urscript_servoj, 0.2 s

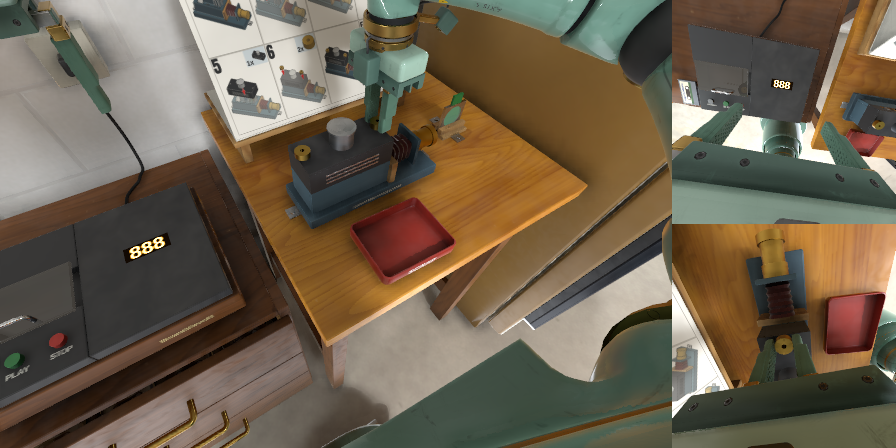R joints 104 52 -85 96 132 -118 -14, 539 -292 139, 0 0 -100, -99 -14 0, 24. L joints 120 23 -86 78 151 -130 105, 557 113 265, 0 0 -100, 0 -100 0, 110. Torso joints 231. Base. Camera 179 -34 455, 52 -26 -81, -45 -89 0
servoj([1.8228, 0.9127, -1.4865, 1.6829, 2.2994, -2.0615, -0.2449]) # right
rq_move(200) # right
servoj([2.0985, 0.3954, -1.5057, 1.3675, 2.6337, -2.2658, 1.8283]) # left
rq_move(0) # left
set_torso([0.231])
set_base([0.000, 0.000, 0.0000])

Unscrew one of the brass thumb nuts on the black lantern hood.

servoj([1.7517, 0.9069, -1.3843, 1.6879, 2.2956, -2.1248, -0.7043]) # right
rq_move(255) # right
servoj([2.0985, 0.3972, -1.5055, 1.3694, 2.6334, -2.2655, 1.8283]) # left
set_base([0.000, 0.000, 0.0001])
